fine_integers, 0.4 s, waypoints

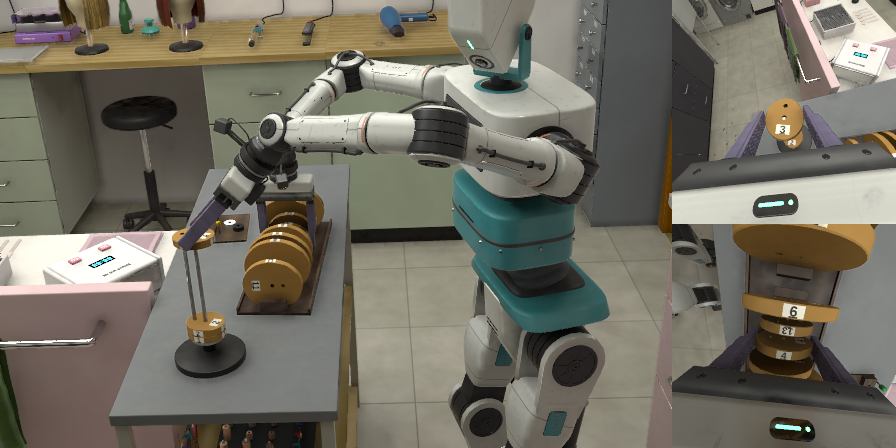R 465 -275 42, 0 0 -100, 94 -33 0, 95. L 688 66 274, 66 -20 -73, -35 -94 -5, 70. Base. Camera 725 1531 994, -18 -88 -45, -97 23 -6
46453,-27467,4192,-25588,-18220,35,9549,68799,6601,27360,27955,-5306,11246,6972,0,0,0

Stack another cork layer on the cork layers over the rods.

46434,-27435,5096,-25585,-18222,39,8285,68788,6715,16639,27468,-4984,11340,5723,1,0,3
